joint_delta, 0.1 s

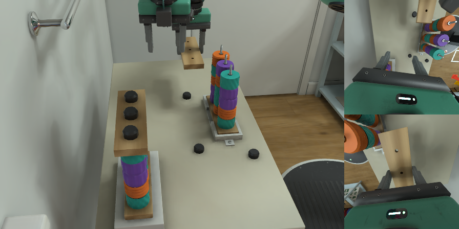R joints 105 23 -106 88 -76 81 -35, 633 -82 153, 0 0 -100, 99 11 0, 58. L joints 118 23 -117 73 125 -79 132, 692 128 263, 0 -13 -99, -100 0 0, 64. Torso joints 528. Base. Camera 645 881 616, 4 -80 -59, -100 -4 -2

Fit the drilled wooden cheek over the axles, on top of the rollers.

R523459520491525523527490 L495462470397487452486500 T499 B500500500
